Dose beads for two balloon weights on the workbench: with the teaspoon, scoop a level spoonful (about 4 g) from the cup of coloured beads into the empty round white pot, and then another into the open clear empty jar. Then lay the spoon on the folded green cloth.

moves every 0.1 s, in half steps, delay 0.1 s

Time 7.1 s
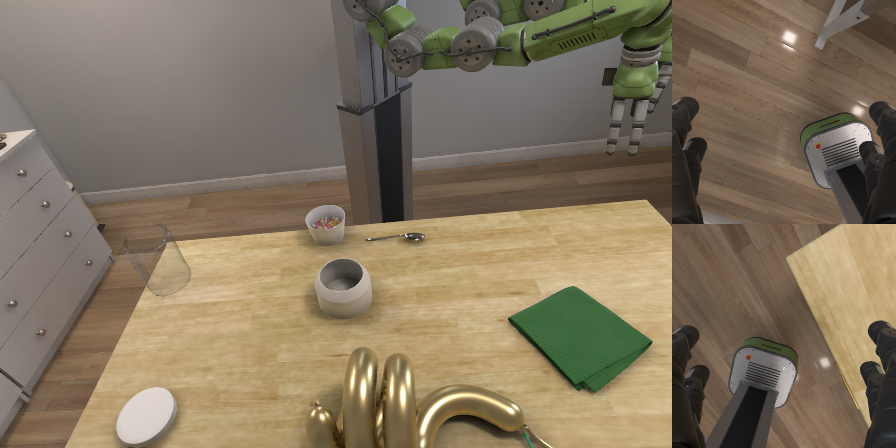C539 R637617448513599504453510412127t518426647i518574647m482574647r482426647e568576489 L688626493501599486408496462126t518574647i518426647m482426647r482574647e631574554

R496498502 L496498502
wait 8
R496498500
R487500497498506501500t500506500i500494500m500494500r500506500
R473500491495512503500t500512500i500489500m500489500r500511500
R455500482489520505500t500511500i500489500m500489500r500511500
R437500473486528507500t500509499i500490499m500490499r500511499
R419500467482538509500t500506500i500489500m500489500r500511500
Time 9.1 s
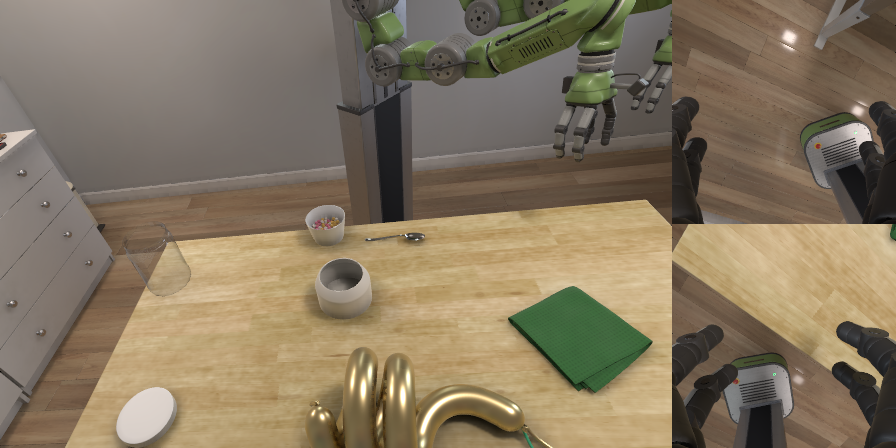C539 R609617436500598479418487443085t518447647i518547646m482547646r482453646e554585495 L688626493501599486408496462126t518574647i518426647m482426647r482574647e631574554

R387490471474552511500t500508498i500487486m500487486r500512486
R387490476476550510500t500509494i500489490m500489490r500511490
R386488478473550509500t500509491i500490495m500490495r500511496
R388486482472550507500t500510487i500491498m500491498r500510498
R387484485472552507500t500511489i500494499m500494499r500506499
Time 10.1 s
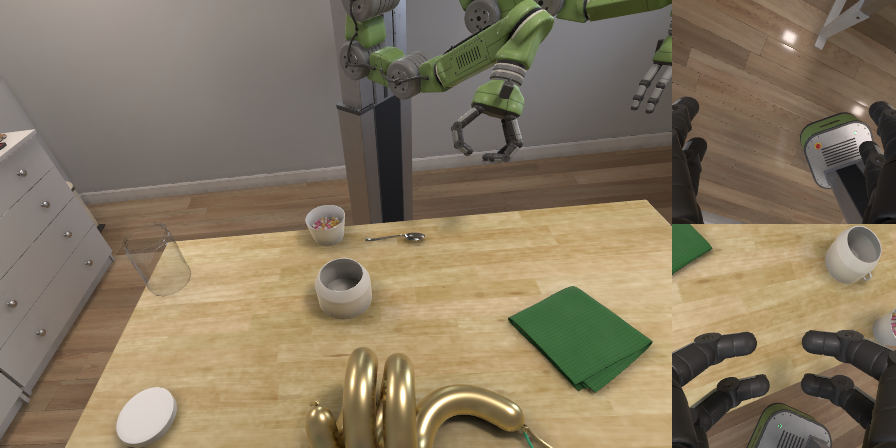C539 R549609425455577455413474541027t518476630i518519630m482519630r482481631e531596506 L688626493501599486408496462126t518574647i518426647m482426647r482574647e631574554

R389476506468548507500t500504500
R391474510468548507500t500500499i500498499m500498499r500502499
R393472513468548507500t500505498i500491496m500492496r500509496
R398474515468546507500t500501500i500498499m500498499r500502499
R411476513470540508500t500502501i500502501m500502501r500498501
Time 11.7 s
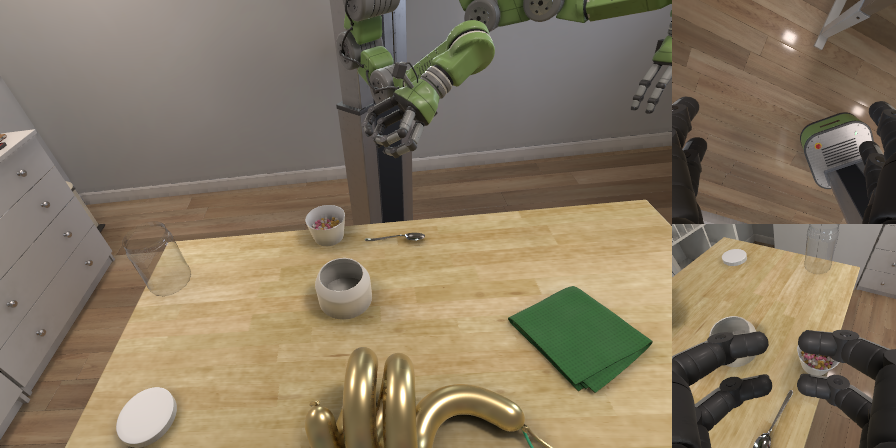C539 R505598429422553466460500592020t518482630i518518631m482517630r482483630e522601511 L688626493501599486408496462126t518574647i518426647m482426647r482574647e631574554

R496522500504504485500
R493534499506506477500
R491546500508510467500
R490556498509514460500
R490560498509518455500
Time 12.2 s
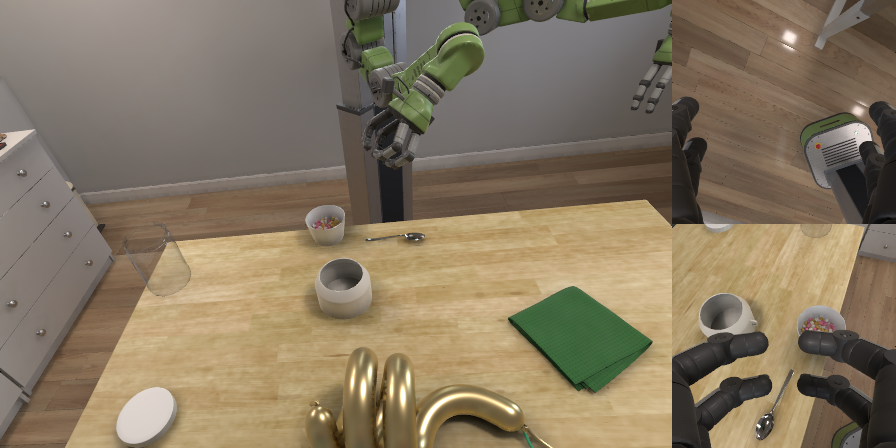C539 R504609429435571475467503594020t518482630i518518631m482517630r482483630e521600508 L688626493501599486408496462126t518574647i518426647m482426647r482574647e631574554

R490564498510518453500
R489562496510520453500
R489562496508522454500e479500479
R490562498505522453500e476500483
R489560501505522453500e473504487
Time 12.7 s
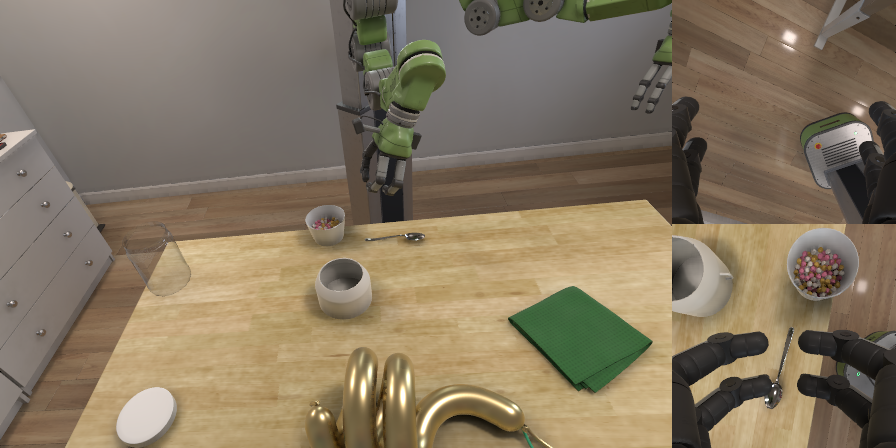C539 R503625428463592490485505599020t518482630i518518631m482517630r482483630e517600504 L688626493501599486408496462126t518574647i518426647m482426647r482574647e631573554

R489558501506524454500e474506488
R488558499505524455500e475508490
R490554498504522458500e477512494
R493546499503518465500e479516495 Le503498496
R496532500502514472500e485514496
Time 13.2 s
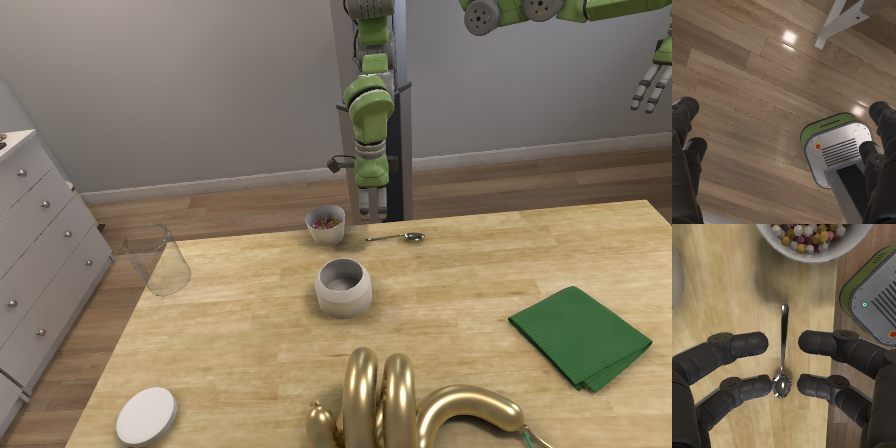C539 R502640427499600499507501600020t518482630i518518631m482517630r482483630e511602501 L688626493501599486408496462126t518574647i518426647m482426647r482574647e631574554

R496522502500510482500e488510499 Le502496499
R497512504499508489500e495504503
Re499500503
hold
hold
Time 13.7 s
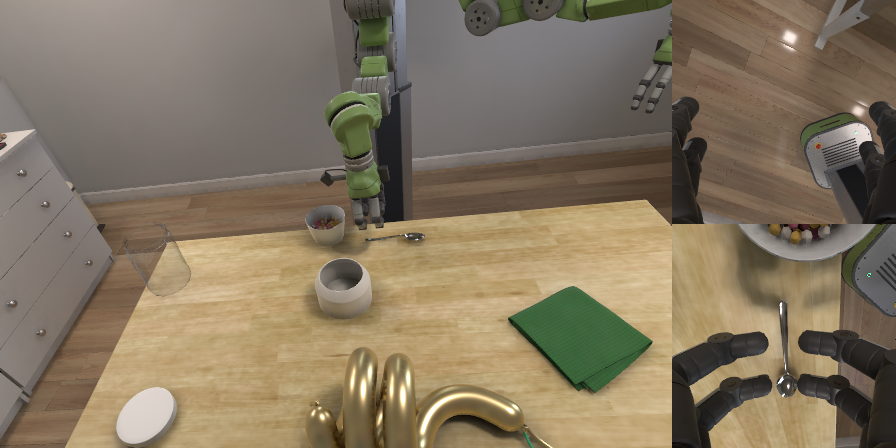C539 R501644427511599499514500599020t518482630i518518631m482517630r482483630e508603501 L688626493501599486408496462126t518574647i518426647m482426647r482574647e631573554

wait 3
R500498504
hold
hold
R499498503
hold
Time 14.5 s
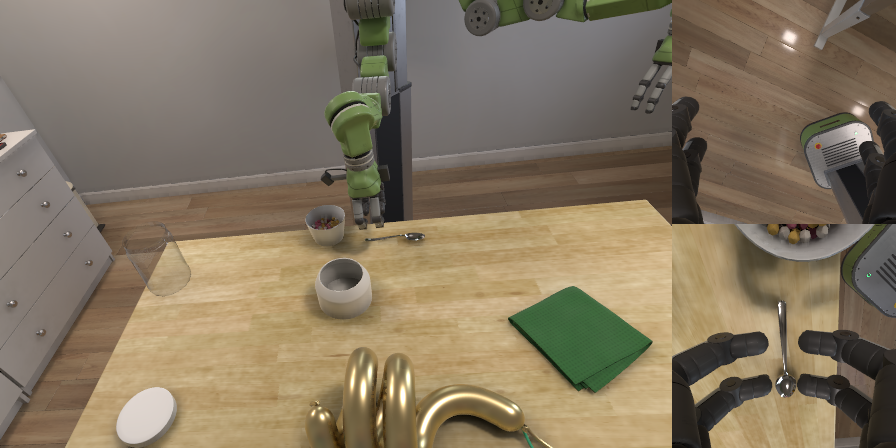C539 R501644427511599499514500599020t518482630i518518631m482517630r482483630e508603501 L688626493501599486408496462126t518574647i518426647m482426647r482574647e631573554

R499500503
R499510503
R501522502
R501540502
R501552502
R501552502
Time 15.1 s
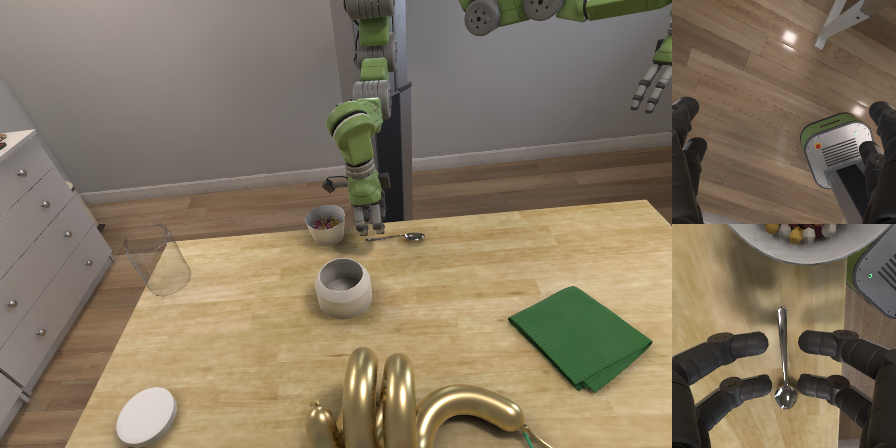C539 R502652427511599499514499599020t518482630i518518631m482517630r482483630e508608502 L688626493501599486408496462126t518574647i518426647m482426647r482574647e631573554

R501542502
R501530502
R499520503
R499512503
R499506503
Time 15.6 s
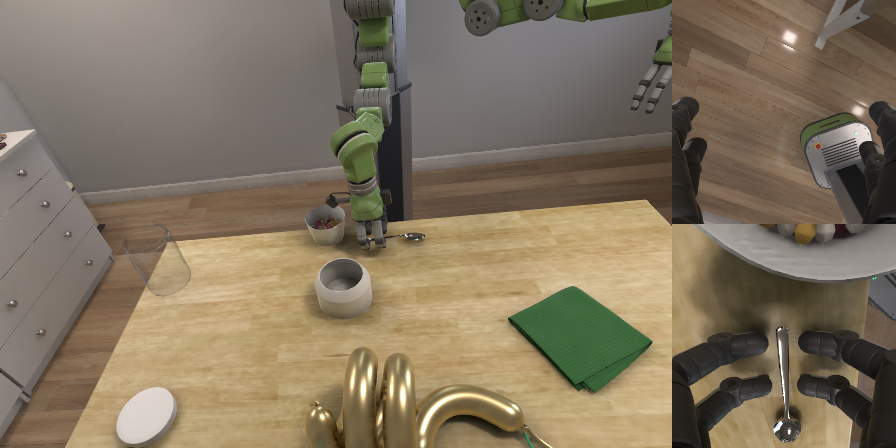C539 R502660427511599499514500599020t518482630i518518631m482517630r482483630e508611503 L688626493501599486408496462126t518574647i518426647m482426647r482574647e631573554

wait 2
Rt500503500i500497500m500498500r500502500
R499498503t500505500i500495500m500496500r500505500
hold
Rt500504500i500495500m500496500r500505500
Rt500503500i500495500m500496500r500505500
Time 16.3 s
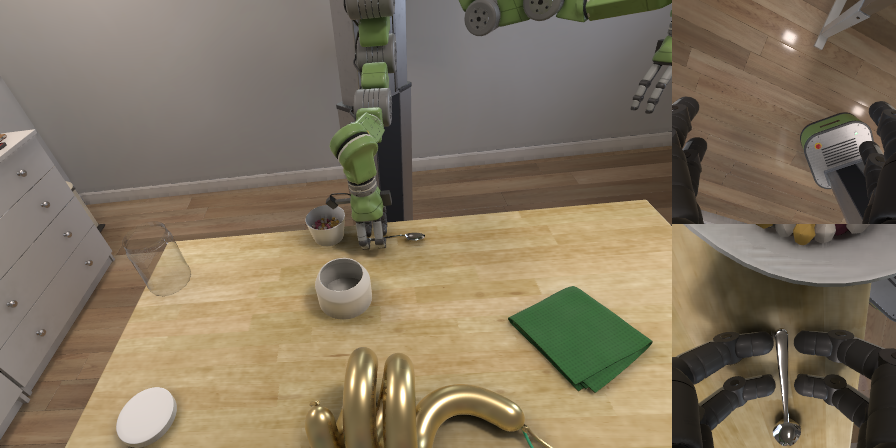C539 R502660427511599499514500599012t518486630i518514630m482515630r482486630e508612503 L688626493501599486408496462126t518574647i518426647m482426647r482574647e631573554

Rt500503500i500495500m500496500r500505500
Rt500503500i500495500m500496500r500505500
Rt500503500i500495500m500495500r500505500
R501498502t500499500i500500499r500499500
R501496502t500501499i500497498m500498499r500503498
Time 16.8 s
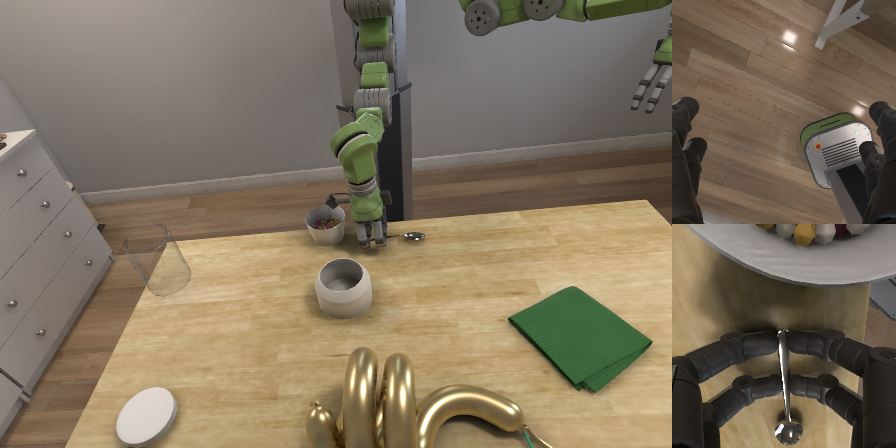C539 R502660427511599499514500599004t518490631i518509632m482510631r482491632e508612503 L688626493501599486408496462126t518574647i518426647m482426647r482574647e631573554

R501494502t500503497i500494496m500495496r500506495
R501486502m500496497r500507496
R500476504501500502500i500495497
R501456506502504508500
R497440508503508514500
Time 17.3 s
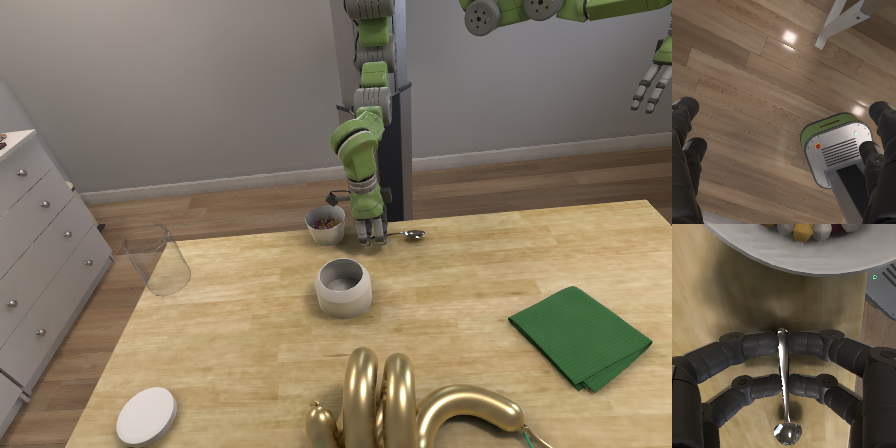C539 R502657427510600499514500599004t518489630i518509631m482509631r482491631e509610503 L688626493501599486408496462126t518574647i518426647m482426647r482574647e631573554

R487426513504510525500
R474418520506512530500
R454422525508514534500
R434430528509516536500
R418442532511516535500e497462499
